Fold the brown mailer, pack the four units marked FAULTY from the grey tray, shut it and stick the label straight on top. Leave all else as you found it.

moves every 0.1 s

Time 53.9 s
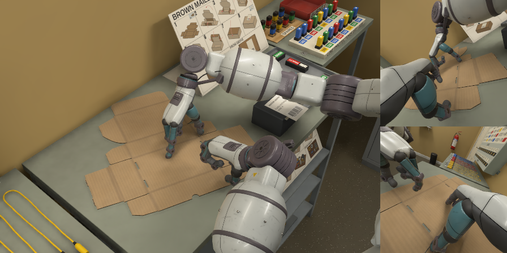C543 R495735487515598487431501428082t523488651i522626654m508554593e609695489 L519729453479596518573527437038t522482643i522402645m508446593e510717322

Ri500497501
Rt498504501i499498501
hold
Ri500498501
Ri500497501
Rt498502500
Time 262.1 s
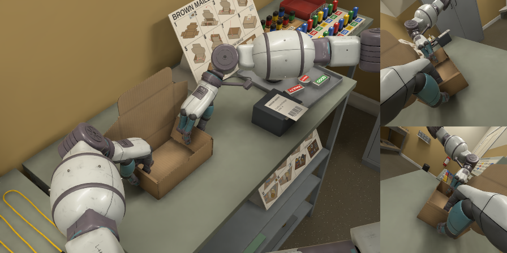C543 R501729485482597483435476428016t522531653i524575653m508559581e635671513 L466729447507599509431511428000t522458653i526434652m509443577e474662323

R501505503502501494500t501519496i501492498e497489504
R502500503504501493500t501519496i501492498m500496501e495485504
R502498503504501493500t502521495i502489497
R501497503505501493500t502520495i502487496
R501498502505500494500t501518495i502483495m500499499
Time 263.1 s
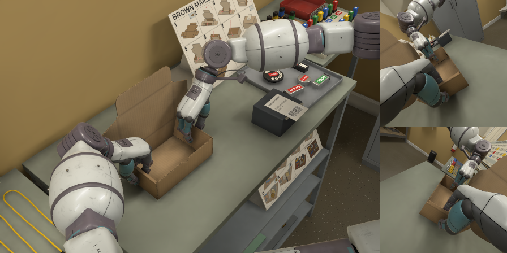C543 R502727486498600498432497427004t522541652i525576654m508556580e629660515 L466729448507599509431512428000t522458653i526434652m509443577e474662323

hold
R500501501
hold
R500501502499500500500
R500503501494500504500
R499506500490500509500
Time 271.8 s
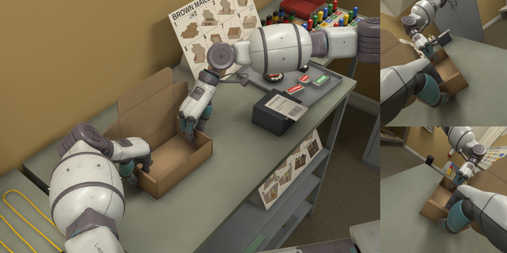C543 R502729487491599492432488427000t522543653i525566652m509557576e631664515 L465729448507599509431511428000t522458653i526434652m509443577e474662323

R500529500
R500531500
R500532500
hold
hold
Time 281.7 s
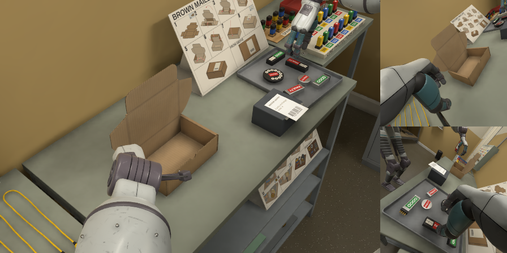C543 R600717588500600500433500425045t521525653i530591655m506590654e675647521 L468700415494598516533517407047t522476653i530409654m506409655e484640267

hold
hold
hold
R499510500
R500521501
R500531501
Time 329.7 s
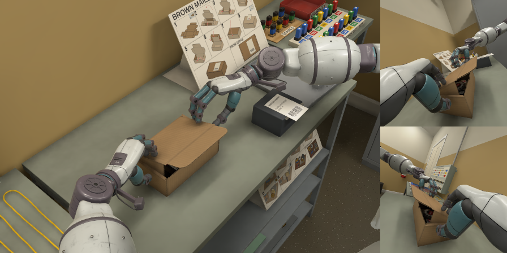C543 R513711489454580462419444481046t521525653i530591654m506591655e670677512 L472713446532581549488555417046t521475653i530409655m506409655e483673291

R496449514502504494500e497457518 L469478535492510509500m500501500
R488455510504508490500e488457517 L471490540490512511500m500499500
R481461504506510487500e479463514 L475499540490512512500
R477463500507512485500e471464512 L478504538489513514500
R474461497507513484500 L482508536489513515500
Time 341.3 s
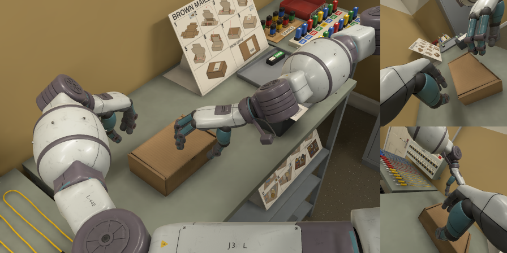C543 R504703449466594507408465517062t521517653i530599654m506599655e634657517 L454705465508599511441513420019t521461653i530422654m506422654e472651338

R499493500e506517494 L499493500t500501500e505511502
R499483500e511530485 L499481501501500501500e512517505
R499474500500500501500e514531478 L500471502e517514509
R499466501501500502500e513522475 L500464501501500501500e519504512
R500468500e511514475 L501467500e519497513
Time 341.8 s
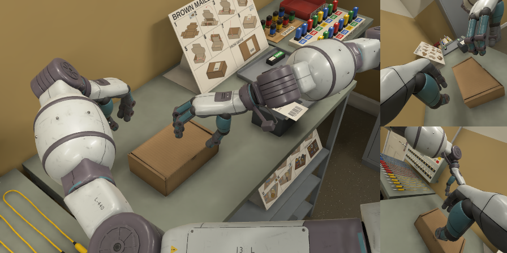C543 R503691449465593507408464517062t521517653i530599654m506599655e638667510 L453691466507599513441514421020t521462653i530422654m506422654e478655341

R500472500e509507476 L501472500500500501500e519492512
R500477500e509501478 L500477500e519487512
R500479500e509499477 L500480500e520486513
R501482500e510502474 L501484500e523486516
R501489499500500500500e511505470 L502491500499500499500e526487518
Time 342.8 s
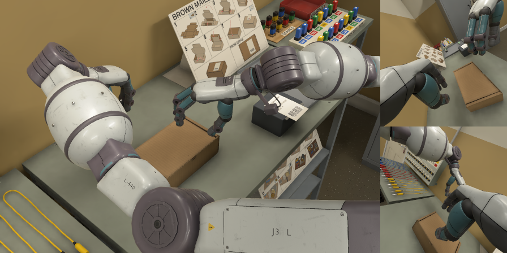C543 R504682449466594506408466517062t521517653i530599654m506599655e646674490 L454683465508599511441514420020t521462653i530422654m506422654e495650352

hold
hold
Rt500496500i499505501m500494498
Rt500487502i497512502m500474485
Rt500480501i494522500m501460462
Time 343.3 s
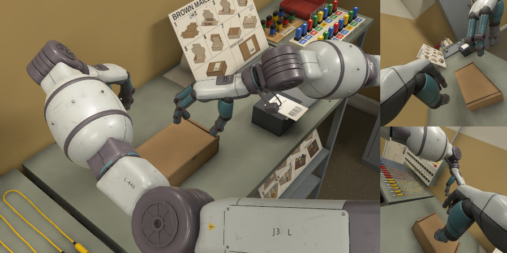C543 R504681449466594506408466517066t521508655i528609656m506580644e646673490 L454682465508599511441514420020t521462653i530422654m506422654e495649352

Rt501479499i493520498m502466452
Rt500482497i495513498m502483462
Ri498508498m501498480
Rt500495499m500499490
Rm500500494
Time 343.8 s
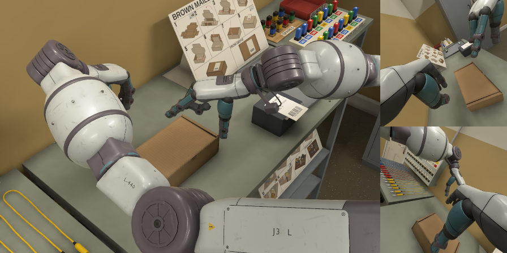C543 R504681449466594506408466517085t521486652i522629653m508555595e646673490 L454682465508599511441514421020t521462653i530422654m506422654e495649352

R501500501t501501500i500499500 L500501500
R510502504501502502500t500505501i499495501 L502507499499501501500
R522505508502504503500t500508501i500493501 L504515497497503502500
R536509514503506505500t500510501i500491501 L507523496496504503500
R545510518504507507500t500511501i500491501 L508525496495505504500
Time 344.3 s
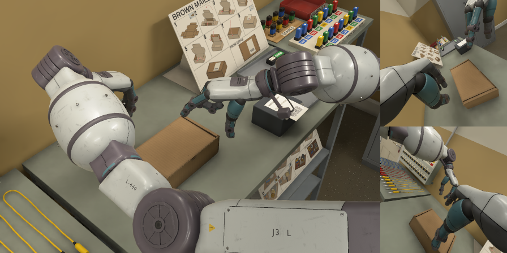C543 R514683453462592511411460522071t522495653i522619654m508555593e655675490 L455689464505600507438509422020t521462653i530422654m506422654e495651352

R550512520504507508500i500490500 L508527496495505504500
R550513519504508508500i500490500e566504494 L507526496495505504500
R549513519504508508500t500502498i500490500 L505522496496503503500
R548513519504508507500t500505499i500490500 L503516497497502502500
R549514519504508507500t500509500i500489500 L502508498
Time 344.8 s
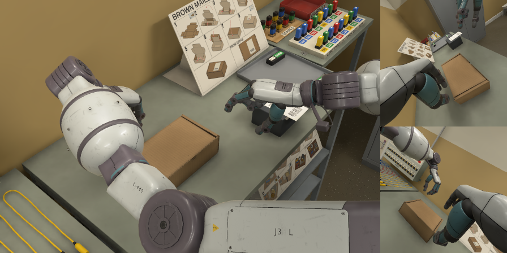C543 R538689463452585522420447530053t522506653i522602655m508555593e688677487 L458700462500600500433500426020t521462653i530422654m506422654e497653353

R549513519504508508500t500510500i500489500e563493485
R549514519504508508500t499511500i500489500e562490484 L500500500
R549514520504509508500t500511500i501489500e558487482
R548515520504509507500t500511500i501489500
R547515521505508507500t500510500i501493500
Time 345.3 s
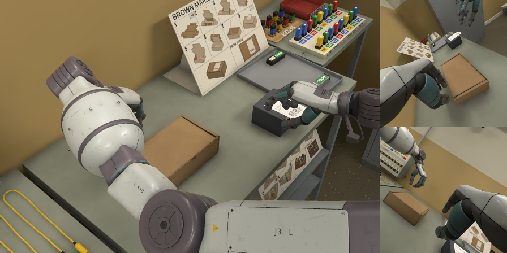C543 R562695473445576534433435536027t522522653i523585655m508555593e718672479 L458700462500600500433500426020t521462653i530422654m506422654e497654353

R547517522505508507500t500510500i501495500
R547518522504508507500t500510500i500496500e544481480
R546518523504508507500t500500499i500498500e539480482
R545518523504508507500t500504499i500493499m500500499e533481483
R543519523504508507500t500502500i500499500m500499500e528483485
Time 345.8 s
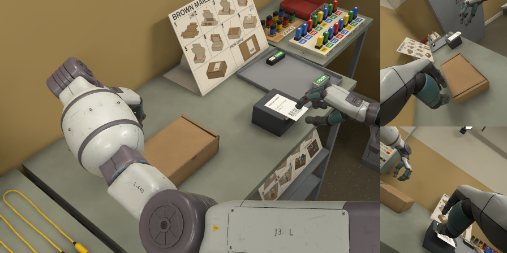C543 R584703485441567545446426539015t521531653i523578654m508555592e740661470 L458700462500600500433500426020t521462653i530422654m506422654e497654353

R539518522504508507500e522485489
R530514517503506505500t500503500m500500501e514490492
R520510512502505503500i500497499m500500499
R510506507t500507498i501493498m500500497
Rt500502500i500502500m500501500
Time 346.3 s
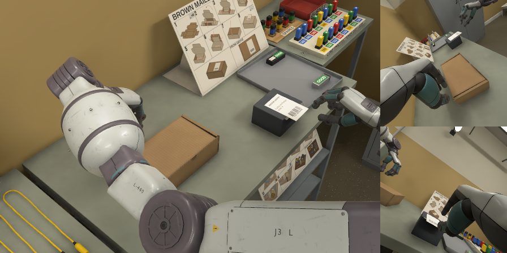C543 R595708491440561552454421540007t522537652i524575653m508554591e747656466 L458700462500600500433500426020t521462653i530422654m506422654e497654353

Rt500501500i500501500m500500501
R500500500t500503500i500498500m500500498
Rt501505499i501494499m500500496
R498504502501500501500t500498501i499504501m500500501
R495511506503500504500
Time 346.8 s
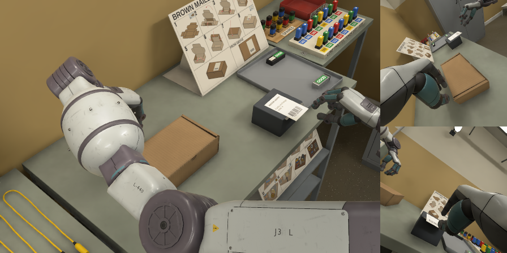C543 R595709492440560553454420539007t522538653i524577654m509554591e747657466 L458700462500600500433500426020t521462653i530422654m506422654e497654353

R491520510505500506500
R488526514507500508500m500500501
R485523516506500507500
R484516515504500505500e482526493
R485507513503500503500e485516500 L500500500
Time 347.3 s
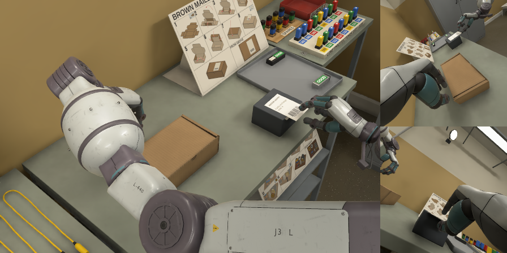C543 R588718499434549558463413532011t521536653i523580655m509554593e741672459 L458700462500600500433500426020t521462653i530422654m506422654e497654353

R488503511502500502500
R492501508
R496500504
hold
hold
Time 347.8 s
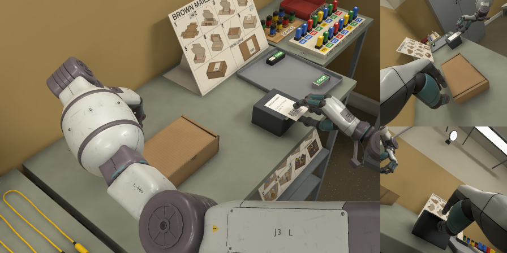C543 R585719501434547558464412531011t521536653i523580655m509554593e737676459 L458700462500600500433500426020t521462653i530422654m506422654e497654353

hold
Rt500503500i500499500
Rt500506500i501495500
hold
Rt500505500i501495500
Rt500505500i500496500
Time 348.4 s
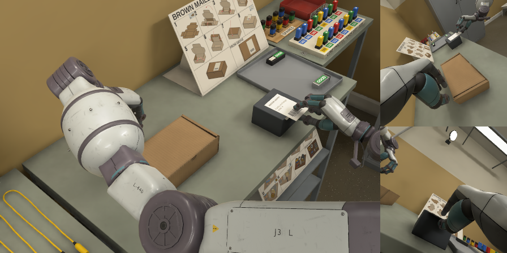C543 R585719501434547558464412531002t522542653i524575655m509554593e737675459 L458700462500600500433500426020t521462653i530422654m506422654e497654353

Rt500505500i500496500
Rt499505500i500495500
Rt500505500i501495500
Rt500505500i501495500
Rt500504500i501495500
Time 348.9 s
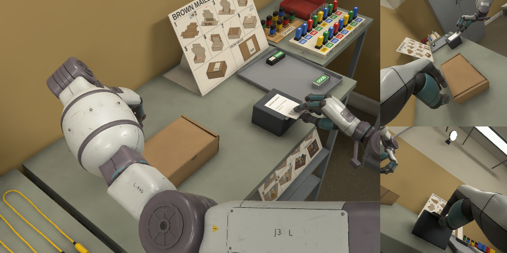C543 R585719501434547558464412531000t521549654i525569655m509554593e738675459 L458700462500600500433500426020t521462653i530422654m506422654e497654353

Rt500503499i500497499m500500499
Rt501506497i501494497m500500496
R500500500t501507497i501494497
R504496496t500508498i501491498m500500496
R508490493i501491498m500500496
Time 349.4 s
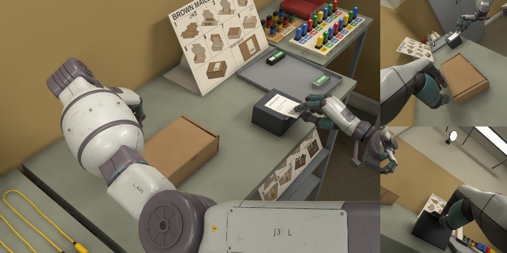C543 R585718501434547558464412531000t521551653i524568655m509555588e738675459 L458701462500600500433500426020t521462653i530422654m506422654e497654353

R509478491t500507498m500500496
R506468494m500500496
R495460496500501501500m500500496
R483461497499501501500e495498507
R461469498498502502500t501506498m500500496e475523503
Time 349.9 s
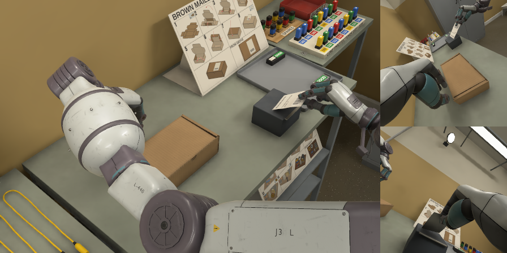C543 R584701498434547558466412532000t521551653i525567655m509555582e741670462 L458700462500600500433500426020t521462653i530422654m506422654e497654353

R443478499498502502500
R432487499497502503500
R429486500497502503500m500501499e434551494
R429486499497503503500e429545496
R429487497497503503500e426539496
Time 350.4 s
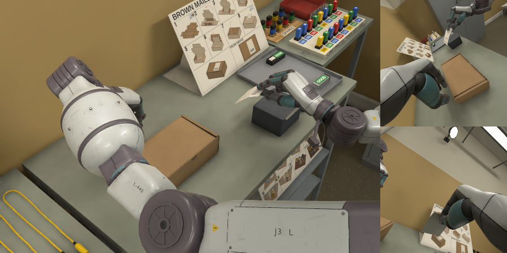C543 R550694498435547560472412538000t521551653i525567655m509555579e713693459 L458700462500600500433500426020t521462653i530422654m506422654e497654353

R430491492496502503500e425535492
R430492487497502503500e424530488
R432496478497502502500e426526482
R435499471497502502500e428523477
R439502463497502502500e433520472
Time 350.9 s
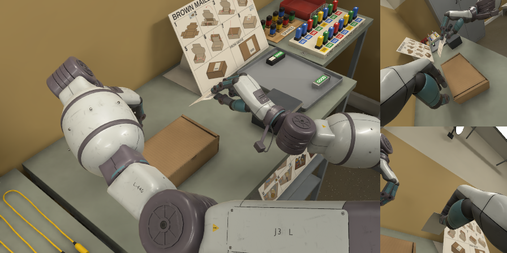C543 R517691488435547560477413544000t521551653i525567655m509556579e676707452 L458700462500600500433500426020t521462653i530422654m506422654e497654353

R443505459498502502500e438516469
R449504460499501502500e446511471
R458504466499501502500e455507475
R471504475
R481503483
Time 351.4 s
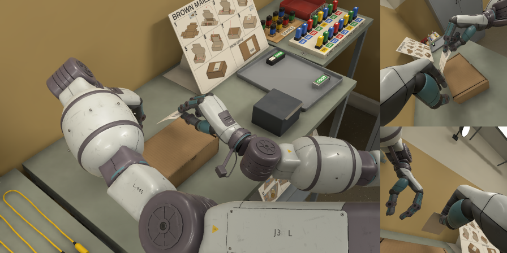C543 R496693471435547560480413546000t521551653i525567655m509556579e651713438 L458701462500600500433500426020t521462653i530422654m506422654e497654353

R491500492499500500500
hold
hold
R500500501
hold
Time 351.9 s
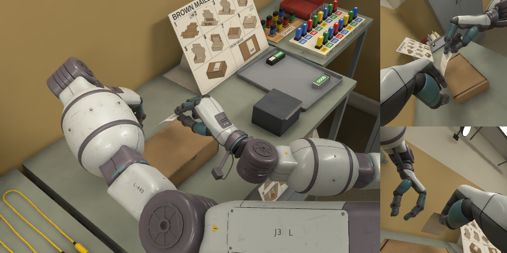C543 R494693470435547560480414546000t521551653i525567655m509556579e648713437 L458700462500600500433500426020t521462653i530422654m506422654e497654353

hold
R498508502500499500500
R497517504501498500500
R500522502501497500500
R504522498
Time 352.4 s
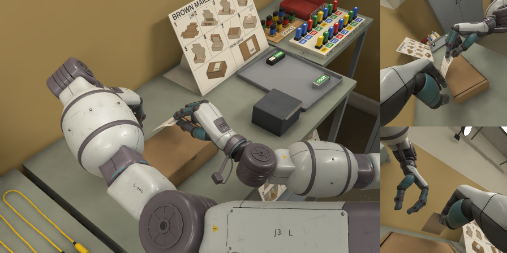C543 R494700471434547559479413545000t521551653i525567655m509556579e649713437 L458700462500600500433500426020t521462653i530422654m506422654e497654353

R508521493e512501499
R510521490
R510523491
R509525492
R506522495
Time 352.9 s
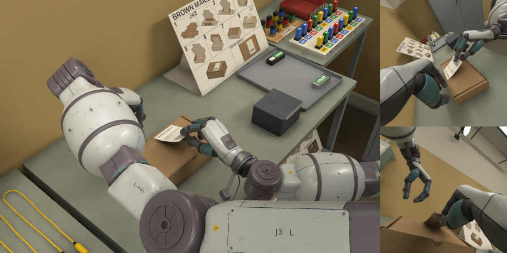C543 R498711467433547558479413545000t521551653i525567655m509556579e655714435 L458701462500600500433500426020t521462653i530422654m506422654e497654353

R504517497
R502511498
hold
Rt502505498
hold
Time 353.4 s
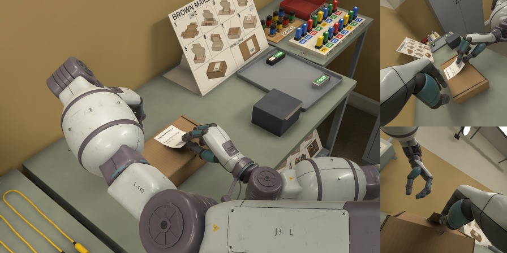C543 R499714466433547558479413545000t521551653i525567655m509556579e656715434 L458700462500600500433500426020t521462653i530422654m506422654e497654353

hold
L508503506
L518505513
L530509522
L536511528500500501500
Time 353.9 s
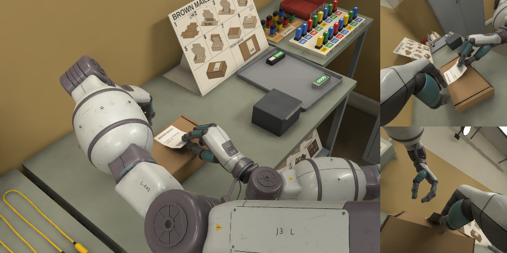C543 R499714466433547558479413545000t521550653i525566655m509556579e656715434 L466703468500600500433500426020t521462653i530422654m506422654e499656355

L541512531
L540513530e512511513
L536518525500499500500e511511511
L529522518
L518522509
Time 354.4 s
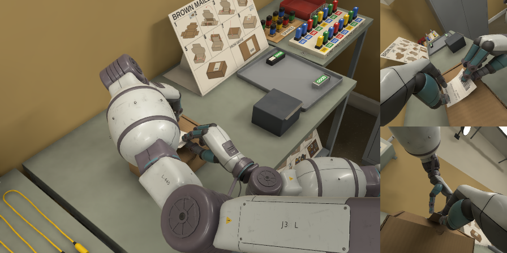C543 R499714466433547558479413545000t521550653i525566655m509556579e656715434 L484712480500600499433499425020t521462653i530422654m506422654e505662362

L508520502
L502516499
L501513499
hold
hold
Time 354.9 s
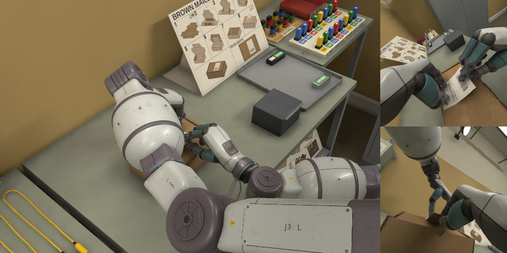C543 R499714466433547558479413545000t522550653i525566655m509556579e656715434 L485716480499600500433499425020t521462653i530422654m506422654e507664362

hold
hold
R499499501 Li501499501m500499501
Rt501503500i501496499
R499498501t499500500i500499500 Lt500499501
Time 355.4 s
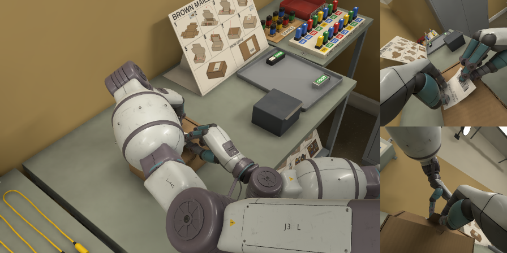C543 R499715466433547558479413545000t521550653i525567655m509556579e656715434 L485716481499600500433499425020t521463653i530423655m506422654e507664362

R499497501t500499500i500501500 Li500498501
R499497501
R499496501t501499500i500502500
R499496501 Li500498500
R499496501t500495500i499505500m500500501 Lm501499501
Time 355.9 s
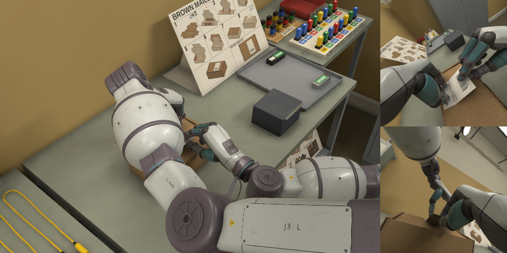C543 R499713466433547558479413545000t521547654i525569655m509556579e656715434 L485715480499600499433499425019t521462654i530422655m506422654e507664362

R499496500t500490499i499508499m500499506
R500496500t500488499i498510500m500500506 Lt500500499i500498500
R500495500t501491499i499507500m500497507
Rt502495499m500497506
R500497499m500499505 Lt499499500m499498501
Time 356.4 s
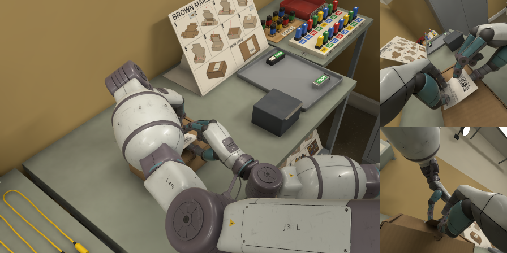C543 R499712466433546558479413545013t521532653i523579655m509552589e656715434 L485716481499600500433499425020t522463653i530422654m507423654e507664362

Rt501501499m500500503
Rt501502499m500501502 Lm499497501
Rt501503500m500501502
Rt501504500 Lt499499500
Rt501504500m500501502
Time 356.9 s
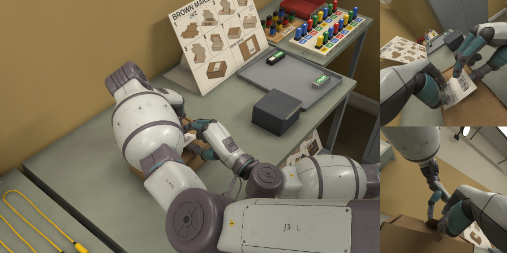C543 R499711466433546558479413545012t521534653i523579655m509554592e656715434 L485716480499600500433499425020t521462653i530421654m506422654e507664362

Rt501504500 Li500500501
Rt501504500
hold
Lm500498501
hold
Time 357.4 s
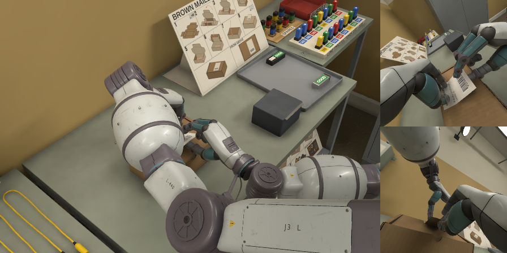C543 R499711466433546558479413545008t522538653i523579655m509554593e656715434 L485716480500600500433500425021t521463653i530422655m506421654e507664362

Rt501501501
R502501498 Lt499498500
R505502496t500500501
R507502493t500499500e508500500 Li499499500
R509502492
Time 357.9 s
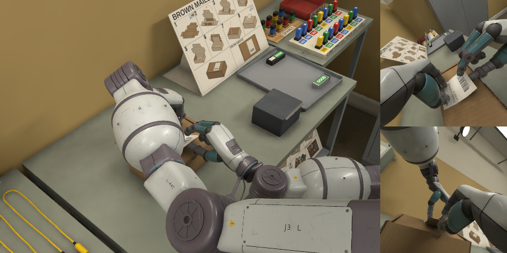C543 R502711464433546558479413545008t522538654i523579655m509554593e658715434 L485715480500600500433500425020t521462653i530422655m506421655e507664362

R510502491t499499499 L499509500
R512503489 Lm500499501
R512501489
R512499490
R513495497 L499505500i501499499
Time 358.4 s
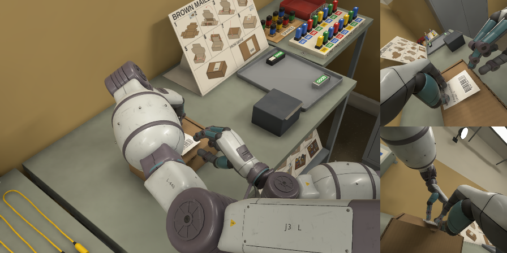C543 R508711458433547558479413545009t521537653i523579655m509554593e664716432 L485715480499600500433500425020t521462654i529422655m506421655e507664362

R516489506 L500502500t500499499
R520480520e521495517 L505498495i501500500
R525474529e524491524 L512496489
R527469537 L516497484t500501500m501500500
R526469538 L517501483m500501499
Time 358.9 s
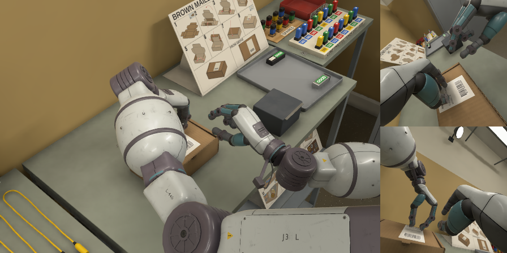C543 R519699471433546558479413545009t521537653i523579655m509554593e674713440 L489714476499600500433499425020t521461653i530421655m506421655e506667356

R523472537 L513508488
R521477534e520486526 L505511495
R515482527500500500500 L500510500
R510488519 L499508501
R505495509 L500505500i499501500
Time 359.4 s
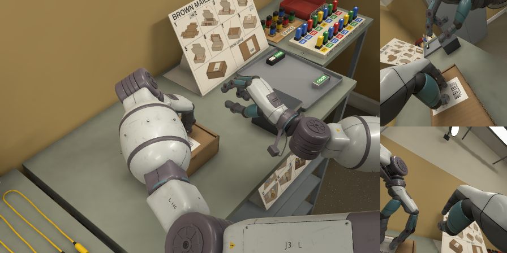C543 R527689484433547558479413545009t521537653i523579655m509554593e682707451 L492716474499600500433500425020t521462653i530422654m506422654e507670353

L500501499t500496499i499503499m500501500
L505498495
L511495489
L517497485t500503501i500497501m500499500
L518501483
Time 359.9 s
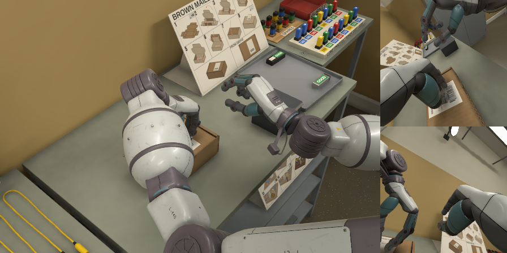C543 R527688484433546558479413545009t521537653i523579655m509554593e683707451 L496715470499600500433499425017t521460652i529423654m506423654e506672348

L513507488
L505509495
L500510500
L500508501
L500500500
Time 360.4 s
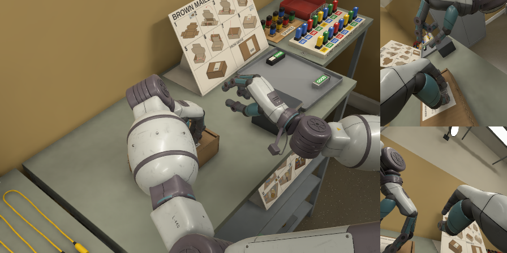C543 R527688484433546558479413545009t521537653i523579655m509554593e683707451 L499716468499600500433499425020t522463653i529422654m506422654e507674345

L499491500
L487480499
L472472497
L459477493e486478502
L452485492e486478504
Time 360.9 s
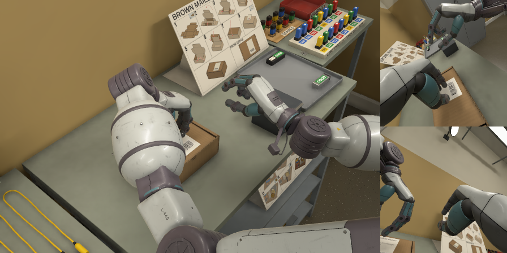C543 R527689484433547558479413545009t521537653i523579655m509554593e683707451 L487707466500600500433500426020t521463653i529422655m506422654e503668345

L447489492
L446490493
L450491493
L457491494
L469494495
